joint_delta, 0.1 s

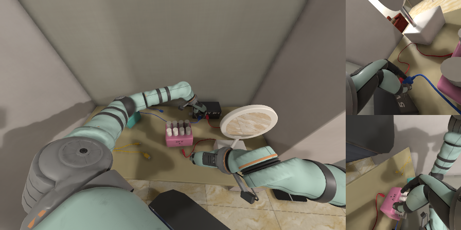R joints 77 34 -72 131 71 -64 7, 300 86 974, 44 23 -87, -46 89 0, 18, tips 12 18 105, 13 60 105, 5 37 63. L joints 54 53 -48 80 111 -67 -26, 557 204 874, 4 2 -100, -35 94 0, 5, tips 13 -28 104, 15 -52 106, 6 -38 53. Torso joints 259. Base. Head 35 42. Camera 118 49 1385, 53 43 -73, 57 -82 -6

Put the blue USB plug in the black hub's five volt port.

Rt500500500i500500500m500500500 L494499479536406561608495t503479491i502522491 B500500500 E500500
